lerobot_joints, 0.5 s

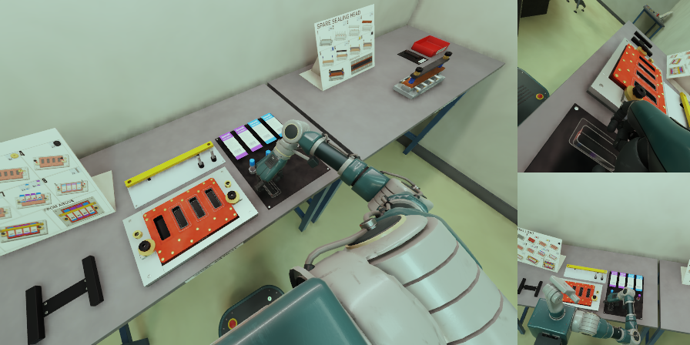R joints 12 48 -17 93 86 -86 -83, 416 -255 903, -1 0 -100, -10 100 0, 29, tips 16 16 107, 16 77 107, 6 44 74, -10 40 66, -21 39 60. Torso joints 832. Base. Head -30 56. Camera 114 -40 1541, 48 -28 -83, -50 -87 0
{"j1.pos": 11.5, "j2.pos": 48.1, "j3.pos": -17.0, "j4.pos": 92.7, "j5.pos": 85.9, "j6.pos": -85.9, "j7.pos": -83.3, "grip.pos": 31, "thumb_x.pos": 15.6, "thumb_y.pos": 16.0, "thumb_z.pos": 106.9, "index_x.pos": 16.0, "index_y.pos": 77.3, "index_z.pos": 107.2, "middle_x.pos": 6.1, "middle_y.pos": 43.6, "middle_z.pos": 73.9, "ring_x.pos": -9.5, "ring_y.pos": 40.2, "ring_z.pos": 66.1, "little_x.pos": -21.2, "little_y.pos": 39.1, "little_z.pos": 59.6, "t1.pos": 831.8, "forward.pos": 0.0, "left.pos": 0.0, "turn_left.pos": 0.0, "pan.pos": -29.9, "tilt.pos": 56.1}

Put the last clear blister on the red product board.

{"j1.pos": 11.3, "j2.pos": 47.9, "j3.pos": -17.1, "j4.pos": 92.3, "j5.pos": 85.7, "j6.pos": -85.6, "j7.pos": -83.8, "grip.pos": 20, "thumb_x.pos": 16.6, "thumb_y.pos": 24.0, "thumb_z.pos": 106.9, "index_x.pos": 16.0, "index_y.pos": 73.9, "index_z.pos": 107.4, "middle_x.pos": 6.1, "middle_y.pos": 43.6, "middle_z.pos": 74.0, "ring_x.pos": -9.6, "ring_y.pos": 40.2, "ring_z.pos": 65.5, "little_x.pos": -21.5, "little_y.pos": 39.6, "little_z.pos": 59.0, "t1.pos": 831.8, "forward.pos": -0.2, "left.pos": 0.2, "turn_left.pos": 0.0, "pan.pos": -29.7, "tilt.pos": 56.0}
